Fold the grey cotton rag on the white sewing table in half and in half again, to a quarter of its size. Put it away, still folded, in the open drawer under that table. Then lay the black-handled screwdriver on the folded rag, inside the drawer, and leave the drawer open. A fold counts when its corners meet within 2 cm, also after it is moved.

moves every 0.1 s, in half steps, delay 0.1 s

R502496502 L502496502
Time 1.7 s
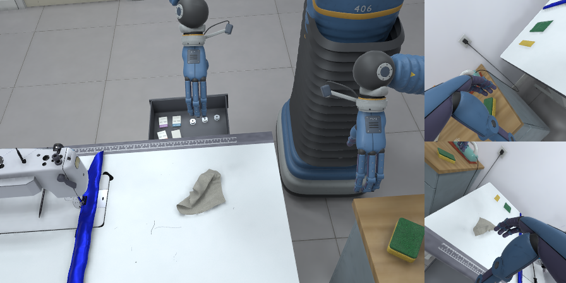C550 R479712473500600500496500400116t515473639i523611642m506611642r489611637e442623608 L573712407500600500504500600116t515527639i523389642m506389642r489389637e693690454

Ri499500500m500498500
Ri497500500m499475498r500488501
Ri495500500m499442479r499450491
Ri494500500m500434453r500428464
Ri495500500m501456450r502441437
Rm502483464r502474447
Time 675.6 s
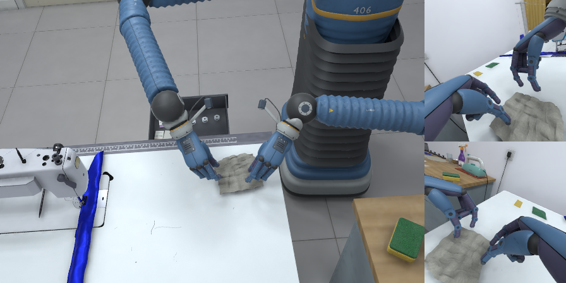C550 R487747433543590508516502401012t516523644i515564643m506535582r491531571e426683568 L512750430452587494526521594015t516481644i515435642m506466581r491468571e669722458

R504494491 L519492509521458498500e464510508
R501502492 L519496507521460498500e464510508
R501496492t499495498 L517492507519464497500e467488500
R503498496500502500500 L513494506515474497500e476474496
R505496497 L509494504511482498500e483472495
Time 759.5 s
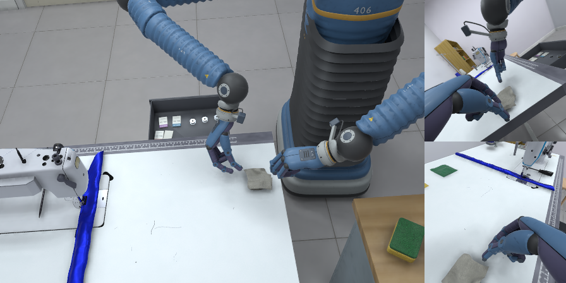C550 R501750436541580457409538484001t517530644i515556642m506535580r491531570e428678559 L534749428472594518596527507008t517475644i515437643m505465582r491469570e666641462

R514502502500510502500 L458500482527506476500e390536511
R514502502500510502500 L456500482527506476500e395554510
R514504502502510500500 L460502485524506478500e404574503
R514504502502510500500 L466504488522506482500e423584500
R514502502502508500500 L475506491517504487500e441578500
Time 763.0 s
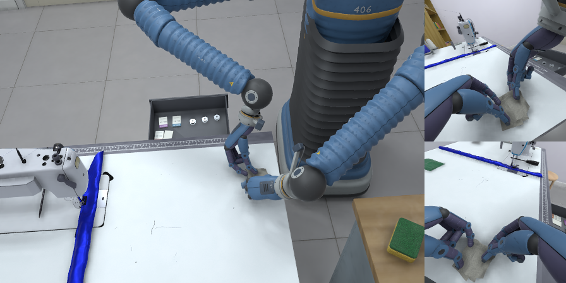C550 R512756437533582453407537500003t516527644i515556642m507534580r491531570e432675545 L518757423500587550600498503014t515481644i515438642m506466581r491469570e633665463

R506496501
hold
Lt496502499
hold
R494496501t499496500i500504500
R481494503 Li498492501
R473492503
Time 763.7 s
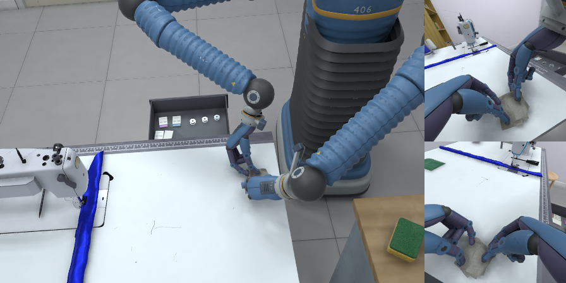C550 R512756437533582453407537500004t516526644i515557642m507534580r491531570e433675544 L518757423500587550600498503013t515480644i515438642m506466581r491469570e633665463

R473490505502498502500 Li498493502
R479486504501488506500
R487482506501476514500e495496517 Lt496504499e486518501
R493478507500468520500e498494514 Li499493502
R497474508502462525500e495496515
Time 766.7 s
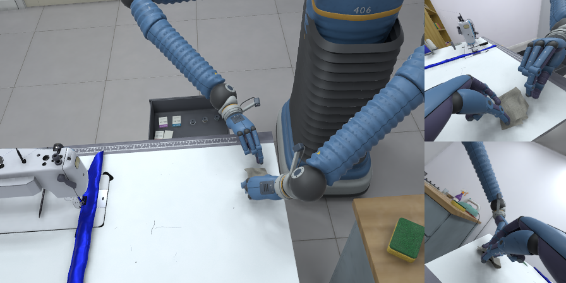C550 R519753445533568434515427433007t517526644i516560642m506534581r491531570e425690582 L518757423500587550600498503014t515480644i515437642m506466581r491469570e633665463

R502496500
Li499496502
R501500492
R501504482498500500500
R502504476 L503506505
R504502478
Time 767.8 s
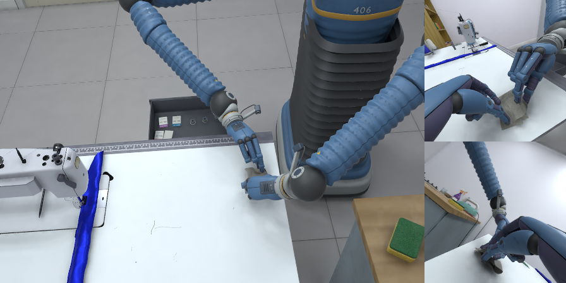C550 R519754437533567433515427434007t517526644i516560642m506534581r491531570e425689575 L518757423500587550600498503014t515480644i515437642m506466581r491469570e633665463

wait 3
R504496503t499502500i500499500
Rt499505499i500496500
hold
Rt498505499i499496500
Rt498505499i499496500
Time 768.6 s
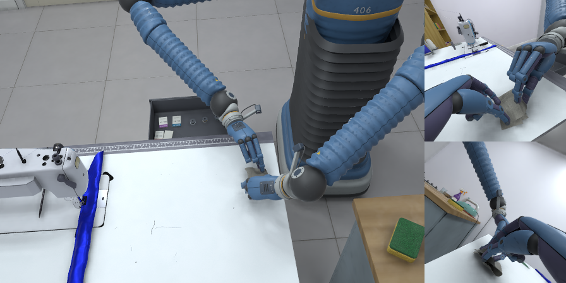C550 R519753437533567433515427434002t517529644i516557642m507535580r491531570e425689574 L518757423500587550600498503014t515480644i515437642m506466581r491469570e633665463

Rt499505499i500495500
Rt499505499i500495500
Rt498505499i500495500
Rt498505499i500495500
Ri500494499
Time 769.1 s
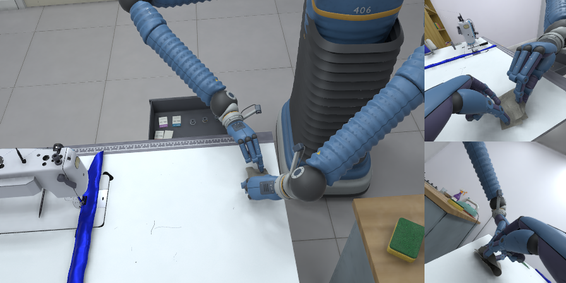C550 R519753437533567433515427434000t516536643i515551643m507535580r491531570e425689574 L518757423500587550600498503014t515480644i515437642m506466581r491469570e633665463

Rt499505499i501493499
Rt499503500i501494498
Rt499509499i502489495m500499497r500501498 Li499496501
Rt499515498i502484492m500500496r500500496 Li500496501
Rt500517498r500500496
Rt500516498m500500496r500501496
Ri503484493m500500496r500501496 Lt497504500
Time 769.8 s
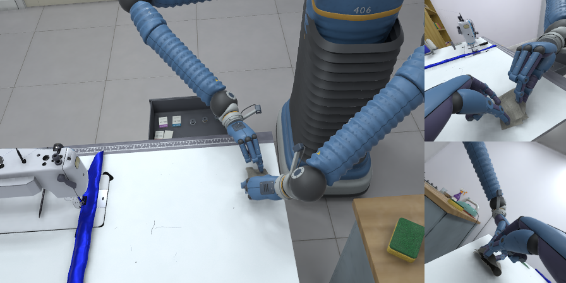C550 R519753437533567433515427434000t516536643i514550643m507536579r491532566e425689574 L518757423500587550600498503014t515480644i515437642m506466581r491469570e633665463

R502494500
R502494498m500500496r500501497
R503496496r500501497
Rm500500496r500501497 Lt499498500i499502500m501499499
R502496498r500501497 Lt500493500i500506498m501500497r500499497
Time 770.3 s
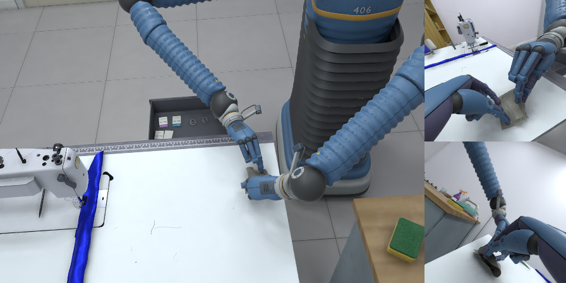C550 R519753436533567433515427434000t516536643i514550643m506537577r491534561e425689574 L518757423500587550600498503014t515480645i515437642m506467581r491469570e633665463

R502494498 Lt500489500i501510497m501500496r500500496
Rm500500496r500502498 Lt499491500i501507498m500500496r500500496
L503502507t498495500i500503500m500500496r500499496
Lm500500496r500499496
Lt497499500i499499502m500500496r500499497
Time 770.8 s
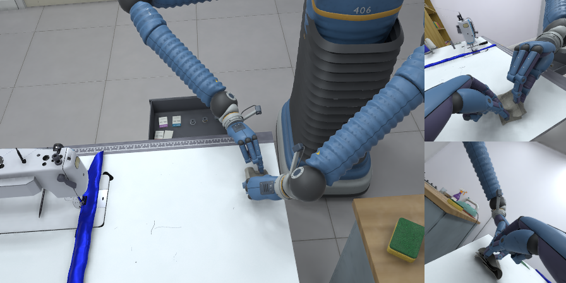C550 R519753436533567433515427434000t516536643i514550643m506537576r491536557e425689574 L518758424501587550600497503002t517473645i516445640m506466578r491468564e633665463

Rm500500496 L501504504m500500496r500499499
Lt498500500r500500501
L503506505m500499499r500500503
Lr500501503
Li500498501m500500501r500501503
Rm500500496
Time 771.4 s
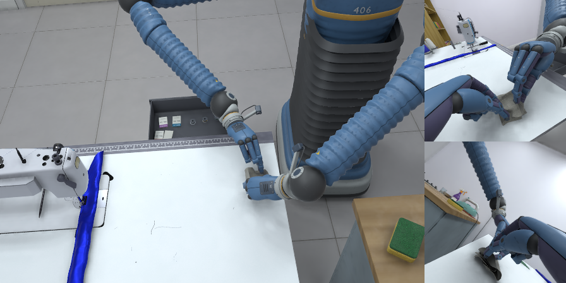C550 R519753436533567433515427434000t516536643i514550643m506537576r491536557e425689574 L518758423501587550600497503003t518473645i516446641m506465576r491468566e633666463

Lm500500501r500500502
L503504507m500500501
R502496498 Lt497500500
R503498494 Li499498501m500500501r500500501
R501498492 L503504505
R499500492502500502500
R499502492
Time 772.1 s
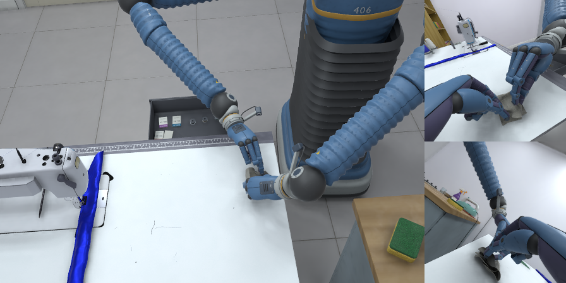C550 R519753435533567433515427434000t516536643i514550643m506537575r491536557e426689572 L518758424501587550600497503003t517473645i516446641m506466578r491468568e633665463

R501506496504500501500
R502508498
R502506500504502503500 Lm500500501
R502504500m500500496
R504500501502500500500
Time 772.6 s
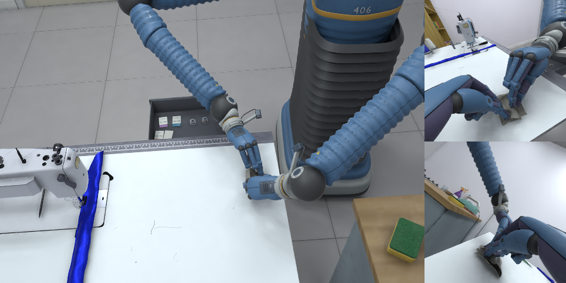C550 R519756433532569435516429431000t516536643i514550643m506537575r491536557e426689570 L518758424501587550600497503003t517473645i516446641m506466578r491468569e633665463

hold
R502496502
hold
R502498500m501500496 L504502503
L502494498
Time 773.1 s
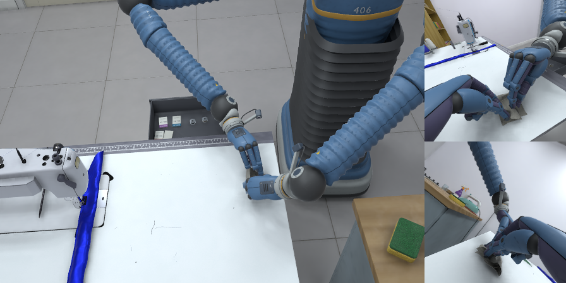C550 R519756434532570436516430431000t516536643i514550643m506537574r491536557e426689570 L518758424501587550600497503003t517473645i516445641m506466578r491468569e633665463

R502498500 L503488494499500504500e501526494
R502498500m500500496 L506484491500498510500e519532487
Re501506496 L511482486501496516500e534538482
L513480484500496524500t499502499i500498500m500500502r500501502e553548477
L517476483499494530500t499506500i500495500e572552474
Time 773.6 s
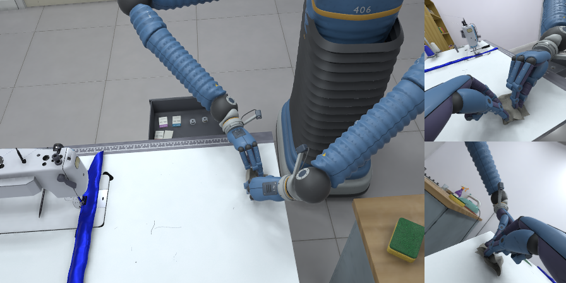C550 R519757433532570436516430431000t516536643i514550643m506537573r491536557e426689570 L519755421495586550600504504004t516473645i515444642m506466578r491468569e638668460

L524472490498492534500t499506500i500494500e586554473
L524472500498492534500e587558477
L526474505498492532500e580554484
L521478506497494526500e561546491
L515484505499494518500
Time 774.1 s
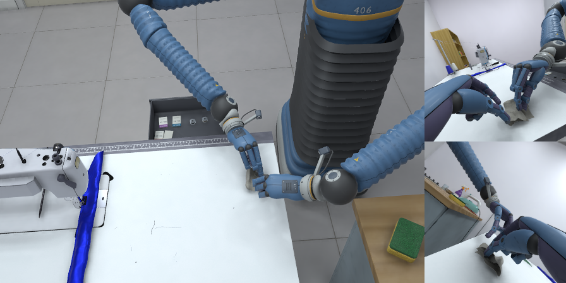C550 R519757433532570436516430431000t516536643i514550643m506537573r491536557e426689570 L522749419467582547594532510012t516479645i515437642m506466580r491469570e663679454

L509490504500496512500
hold
hold
hold
Lm500499501
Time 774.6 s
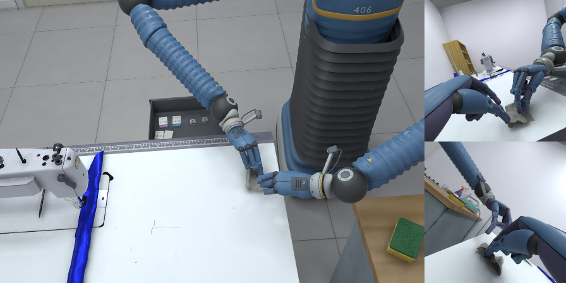C550 R519757433532570436516430431000t516536643i514550643m506537573r491536557e426689570 L524747419458579545590541512012t516479645i515437642m506466580r491469570e670684453

Lt499501499
hold
L501496504t499502499m500500501
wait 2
L502498502
hold
Lm500500501
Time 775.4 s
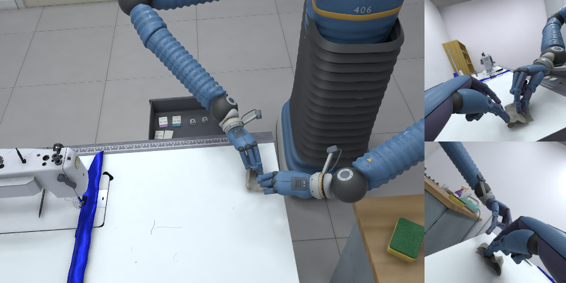C550 R519757433532570436516430431000t516536643i514550643m506537573r491536557e426689570 L524747419458579545590541512011t516477644i515437642m506466580r491469570e670684453

L501496506500496498500
L500498510499488496500
L499500518497478495500
L500502524495472493500
L499504526496468491500
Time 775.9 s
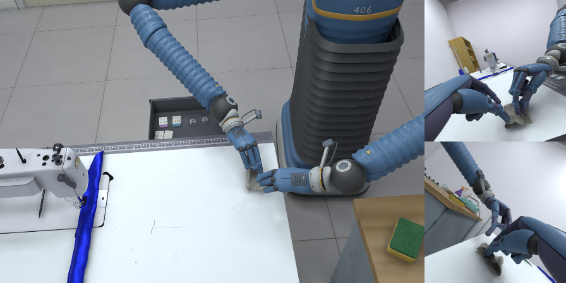C550 R519757433532570436516430431000t516536643i514550643m506537573r491536557e426689570 L523748422456581539590538522011t516477644i515437642m506466580r491469570e673680453

L497504526495468493500m500499502
L498506520495476495500
L499506514497484495500
L499510508m500500501
L497514506
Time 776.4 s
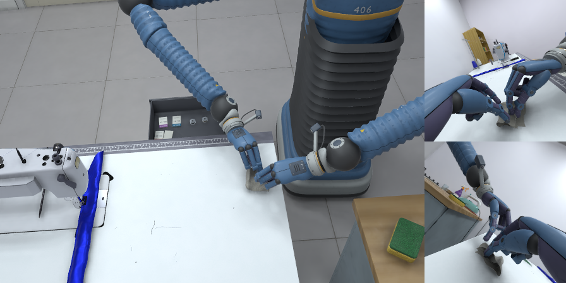C550 R519757433532570436516430431000t516536643i514550643m506537573r491536557e426689570 L522751426453584526585534540011t516477644i515437642m506465581r491469570e675667454

L497520504500500500500
L498518502
L499512496
L498502489
L499498486
